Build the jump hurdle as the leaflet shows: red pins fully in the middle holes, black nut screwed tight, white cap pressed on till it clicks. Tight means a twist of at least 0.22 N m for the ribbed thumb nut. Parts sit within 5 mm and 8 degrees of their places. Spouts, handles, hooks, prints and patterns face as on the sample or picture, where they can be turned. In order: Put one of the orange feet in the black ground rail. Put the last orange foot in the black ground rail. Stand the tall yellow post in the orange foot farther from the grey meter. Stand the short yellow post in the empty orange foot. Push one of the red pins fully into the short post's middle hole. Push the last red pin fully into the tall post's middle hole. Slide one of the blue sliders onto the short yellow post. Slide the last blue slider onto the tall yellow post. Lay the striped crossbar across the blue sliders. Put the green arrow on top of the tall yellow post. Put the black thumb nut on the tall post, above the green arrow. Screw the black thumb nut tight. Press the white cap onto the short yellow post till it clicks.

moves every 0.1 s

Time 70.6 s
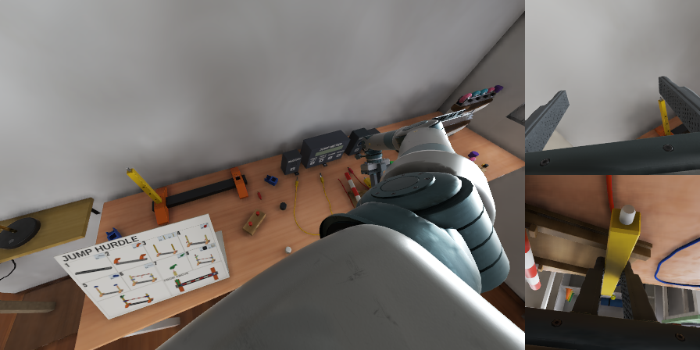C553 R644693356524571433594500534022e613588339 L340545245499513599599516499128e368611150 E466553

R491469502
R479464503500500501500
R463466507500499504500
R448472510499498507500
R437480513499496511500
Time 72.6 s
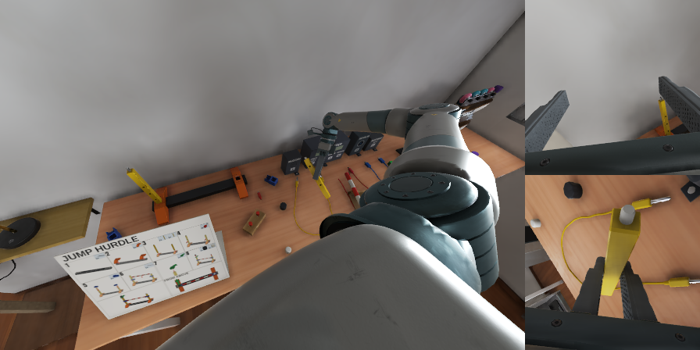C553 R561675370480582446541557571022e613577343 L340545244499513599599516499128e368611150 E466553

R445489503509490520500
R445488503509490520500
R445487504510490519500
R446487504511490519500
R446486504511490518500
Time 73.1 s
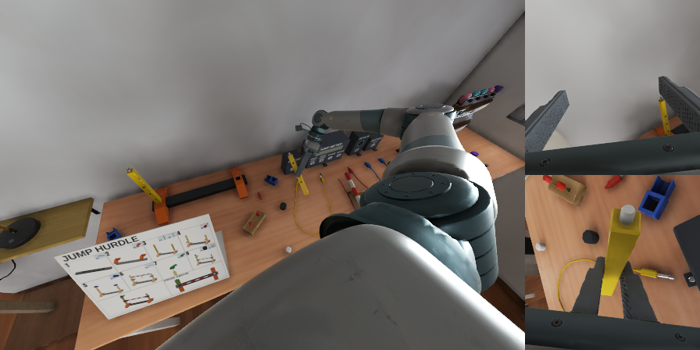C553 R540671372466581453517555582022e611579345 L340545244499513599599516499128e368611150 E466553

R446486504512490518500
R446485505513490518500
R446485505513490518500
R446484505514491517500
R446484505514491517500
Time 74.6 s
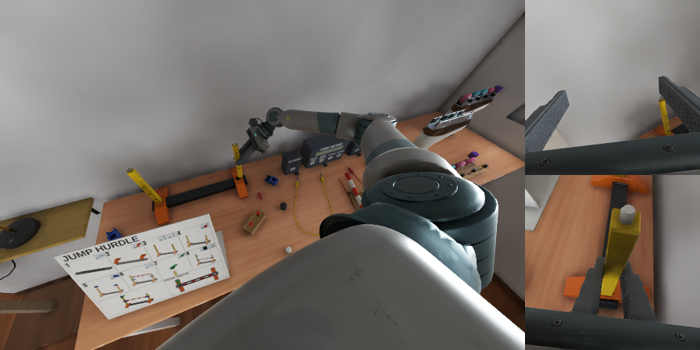C553 R467656380434571475465500594022e585592356 L340545244498513599599516499128e368611150 E466553

R492510500
R498506499
hold
hold
R501500499
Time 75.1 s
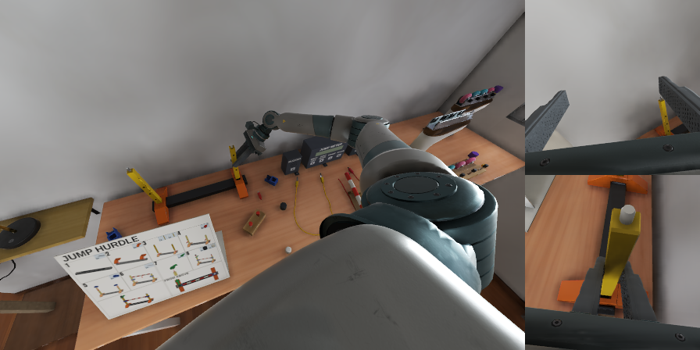C553 R464659380433570476466500594022e583594356 L340545244499513599599516499128e368611150 E466553

hold
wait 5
R502499500
hold
hold
hold
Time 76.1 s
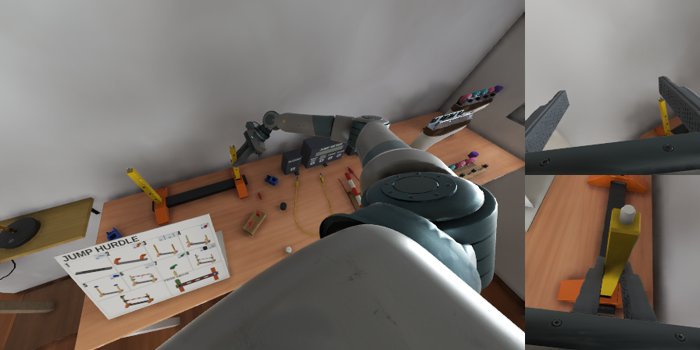C553 R465659380433570476466500594022e583594356 L340545244499513599599516499128e368611150 E466553

R502501499
R503504499
R503506499
R502508499
R501511499
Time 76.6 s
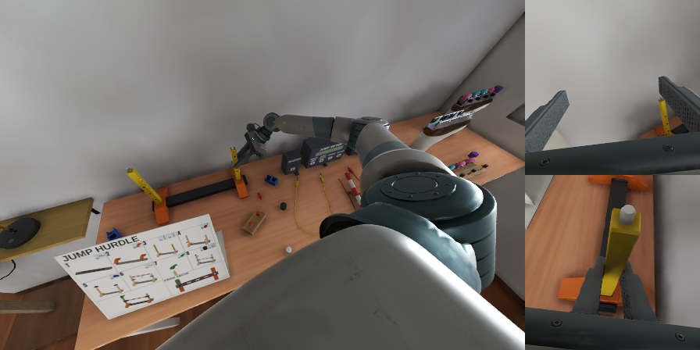C553 R465661380433570476466500594022e583595355 L340545244499513599599516499128e368611150 E466553

R501514499
R501517499
R501519500
R501518500
R501514499500500500500
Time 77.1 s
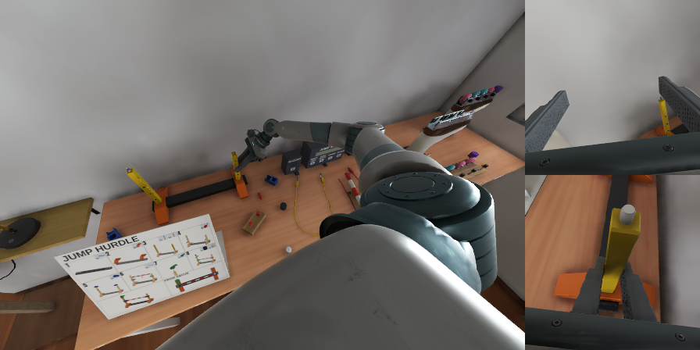C553 R465669380433570476465500594022e581599354 L340545244499513599599516499128e368611150 E466553

hold
R501503499
hold
hold
R501499499500500500524
hold
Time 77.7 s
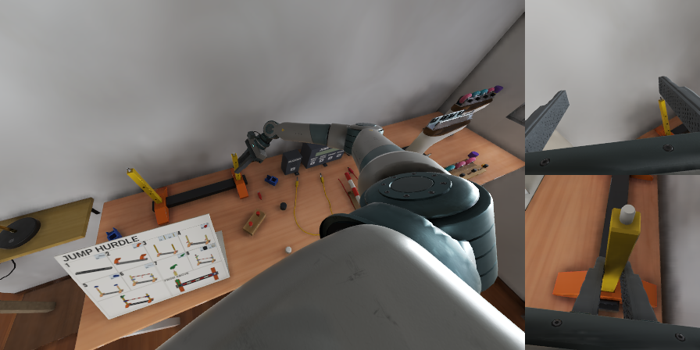C553 R465670380433571476466500594022e581600354 L340545244499513599599516499128e368611150 E466553

hold
R501499500
hold
hold
hold
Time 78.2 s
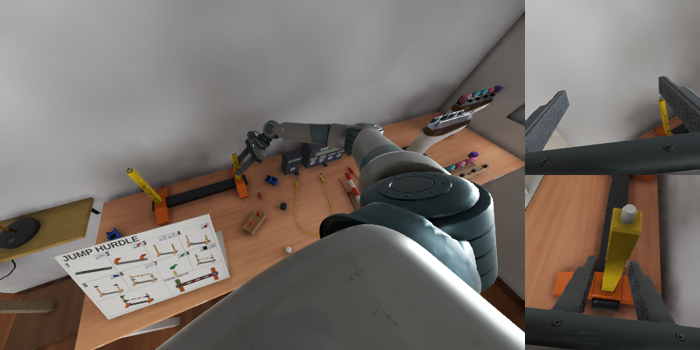C553 R465670380433571476466500594046e581600354 L340545244499513599599516499128e368611150 E466553

R507492502
R514484503
R525475501500499500500
R532470494499497501500
R536470479498492503500
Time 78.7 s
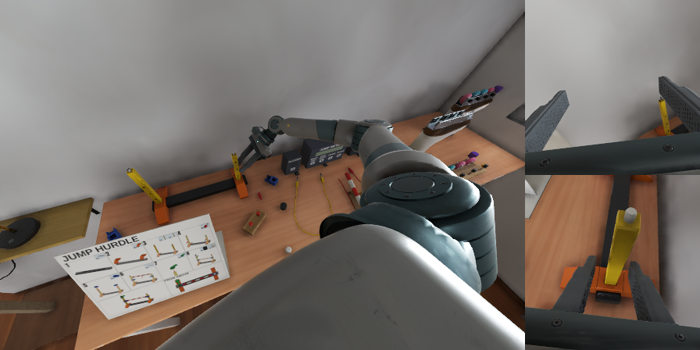C553 R472664380434571475465500594046e587595353 L340545244499513599599516499128e368611150 E466553

R538474463496486504500
R536482450494482506500
R533490443493480507500
R531501441493479509500e517503488
R530509442493479509500
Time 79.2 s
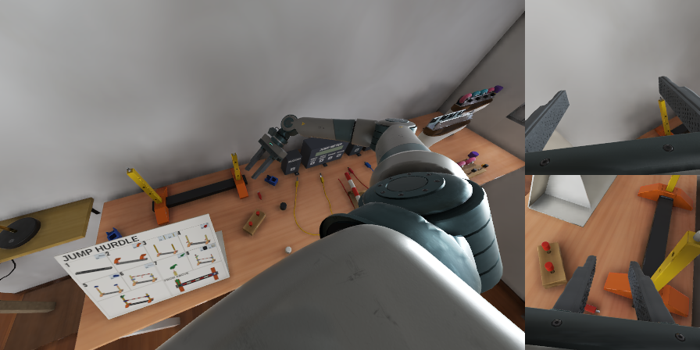C553 R486657361436563455444502583046e599592348 L340545244499513599599516499128e368611150 E466553

R530518444492479510500
R528524446492480510500
R524529450493483509500
R519530455495487507500
R511528466
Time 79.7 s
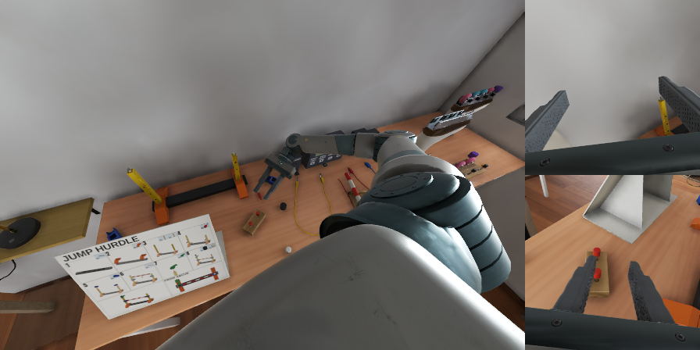C553 R496668340443549434424500565046e601600343 L340545244499513599599516499128e368611150 E466553

R503523477
R500515487
R499507494500499500500
hold
hold
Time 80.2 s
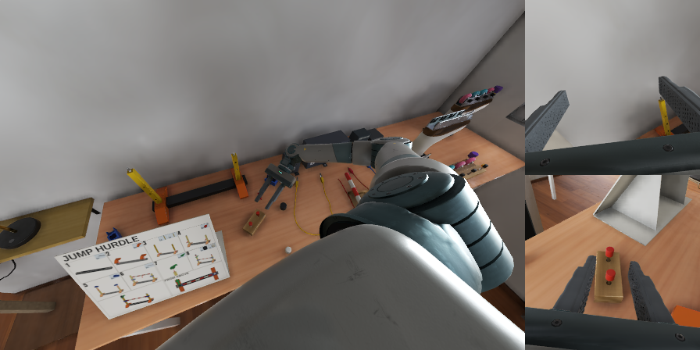C553 R497674334445548432422500563046e600604342 L340545244499513599599516499128e368611150 E466553

hold
R498507496
R494515493500501501500
R491522490
R491523489
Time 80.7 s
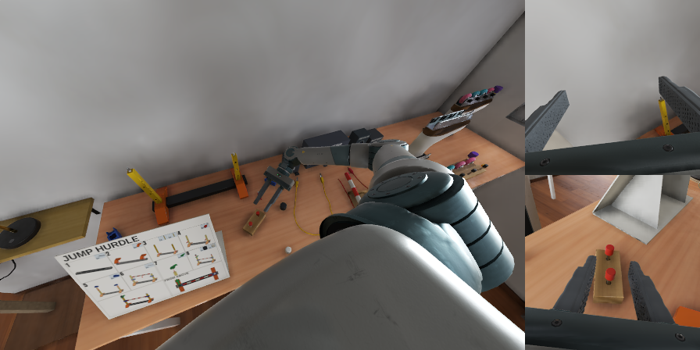C553 R495678332444547432422499563046e598606341 L340545244499513599599516499128e368611150 E466553

R492521490500500500500
R494517491
R497511495
R499505497
hold
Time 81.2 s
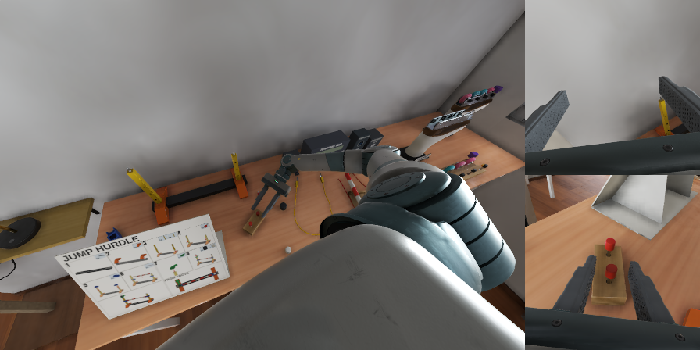C553 R493684329444547432422500563046e595611340 L340545244499513599599516499128e368611150 E466553

R501500499500500500460
R501499499500500500460
R501499499500500500466
hold
hold
hold
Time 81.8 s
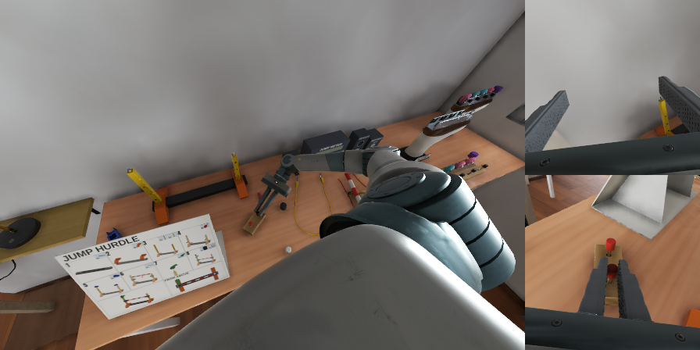C553 R493685329444547432422500563014e595611340 L340545244499513599599516499128e368611150 E466553

R500490500
R500481500
R499471502e507483507
R497467504501500501500
R494470509507500503500
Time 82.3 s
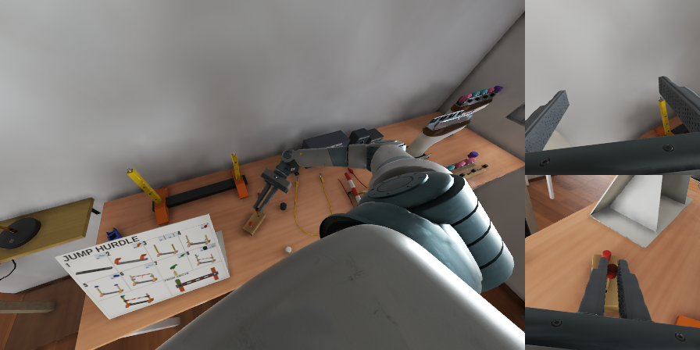C553 R492676330444548432422499563014e597606341 L340545244499513599599516499128e368612150 E466553

R490478512513500506500
R490486514519500508500
R490492514521499509500
R491494514523499508500
R492496513523499507500
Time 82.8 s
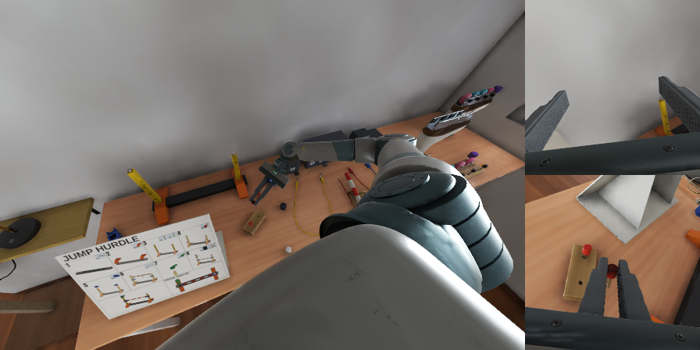C553 R488671336439559446423474558014e601601342 L340545244499513599599516499128e368612150 E466553

R492497512523499507500
R492497512523498506500
R492497512524497505500
R492497513524497505500
R493497513524497504500
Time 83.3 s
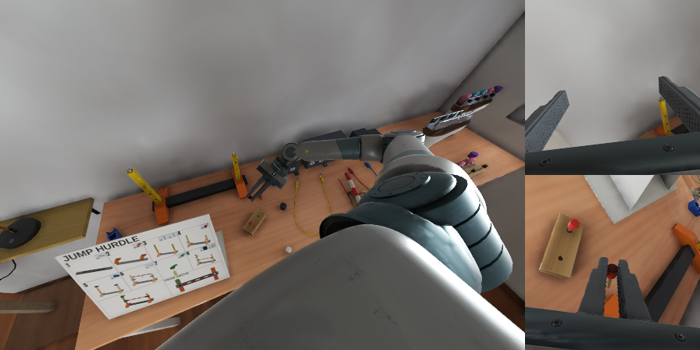C553 R484670341436569466424450543014e605597342 L340545244499513599599516499128e368612150 E466553

R493497514524496503500
R493497514524496502500
R492497514524496501500
R493497513524496501500
R493497513524495500500
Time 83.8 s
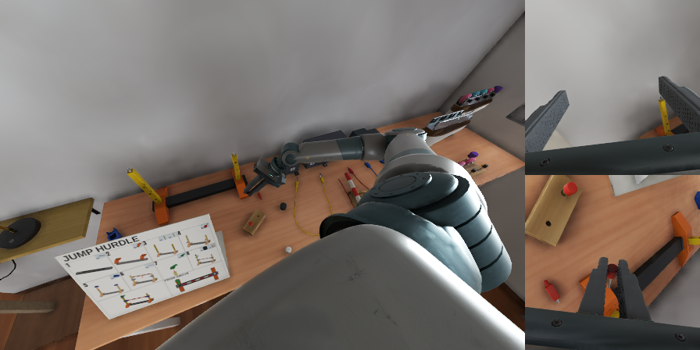C553 R481670347436576487424438518014e605596342 L340545244499513599599516499128e368612150 E466553

R493497513524495499500
R493497514524495498500
R494497514524495497500
R494497515524495496500
R494496515524495496500
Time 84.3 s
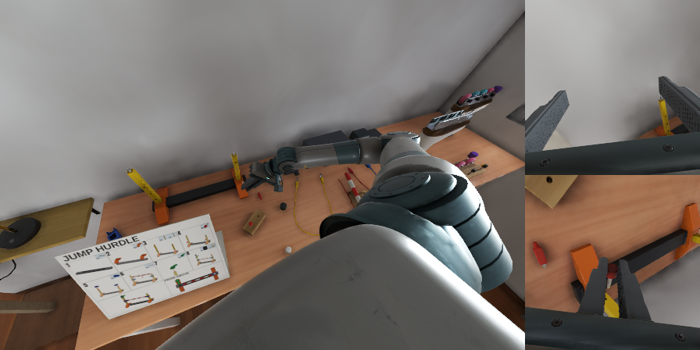C553 R478669353439579509421440491014e603599342 L340545244499513599599516499128e368612150 E466553

R493496517523495495500
R491495520521496495500
R489495523517497495500
R489496524511498497500e483504509
R491498522
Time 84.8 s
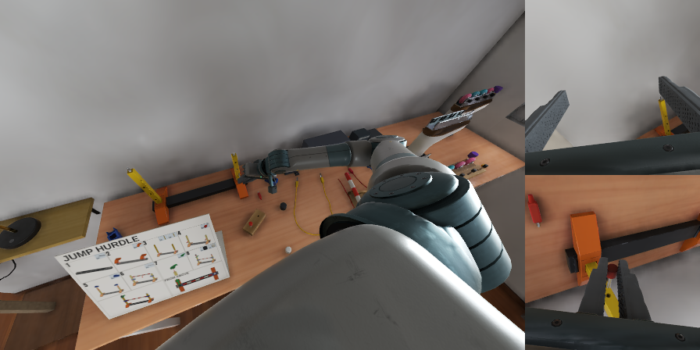C553 R474667362443578526418450473014e597603344 L340545244498513599599516499128e368611150 E466553

R494499515
R498499508
hold
hold
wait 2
R500499501502500500500
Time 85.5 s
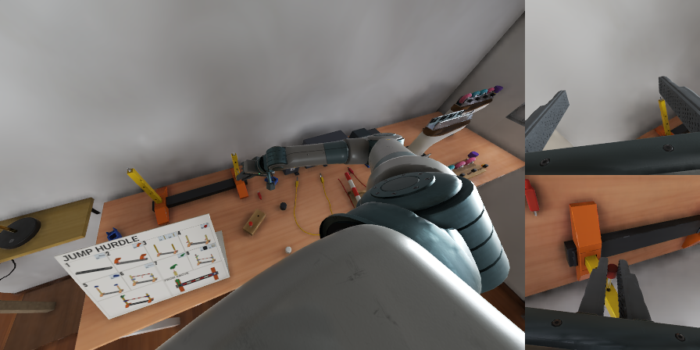C553 R473667365443578526418450472014e595603345 L340545244499513599599516499128e368611150 E466553

R499499503503500501500
R498499505
R497499507
R497499510
R496500512
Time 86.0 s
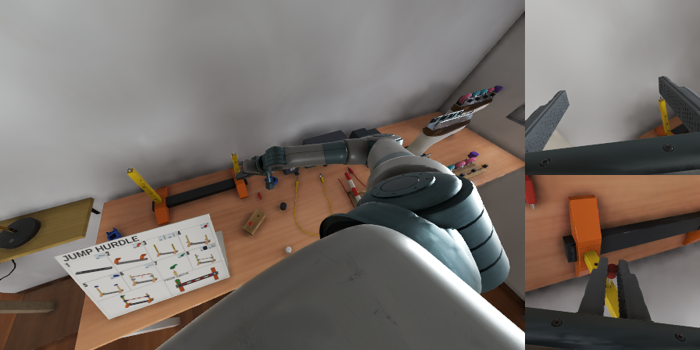C553 R471667368443577528418450471014e594603345 L340545244499513599599516499128e368611150 E466553

R496500513
R496500513
R496500513
R496499513
R496499513
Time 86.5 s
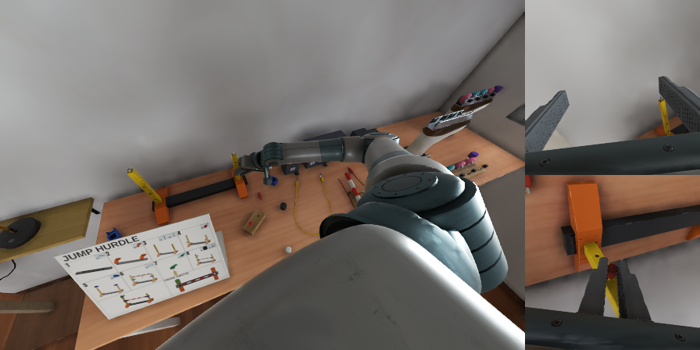C553 R469667373443577528419450471014e592603347 L340545244499513599599516499128e368611150 E466553

R497499511
R498500508
hold
R500499501
hold
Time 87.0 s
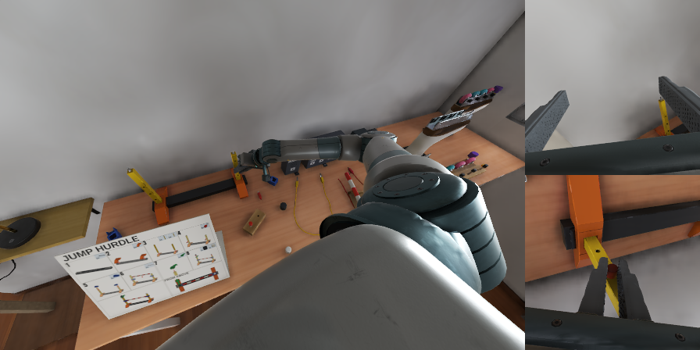C553 R468667376443577528418450471014e591603348 L340545244499513599599516499128e368611150 E466553

hold
R500499501501500500526
hold
hold
R501499499
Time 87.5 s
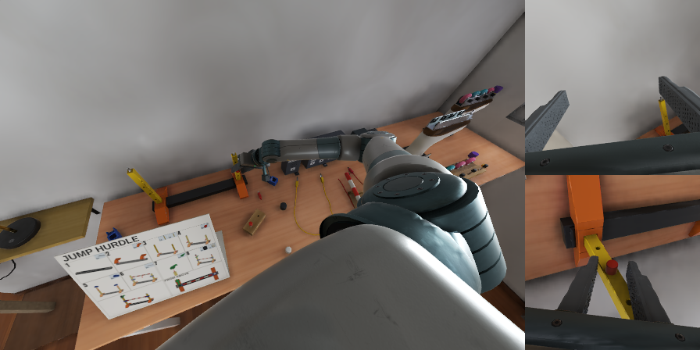C553 R468667377443577528418450471040e590603348 L340545244499513599599516499128e368611150 E466553

hold
hold
hold
hold
hold
